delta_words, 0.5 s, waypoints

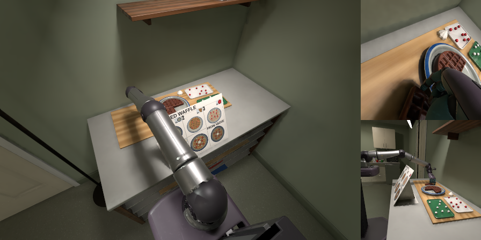R -220 769 752, -6 100 -6, 72 8 69, 44, tips 14 6 124, 15 87 125, 6 44 74, -10 40 66, -22 39 60. Base. Camera 807, 0 76 65, 100 0 0

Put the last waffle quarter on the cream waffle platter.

R down 2 tipaway 0 close 20t501511500i501489500m500500496r500500497l501500497 B500500500
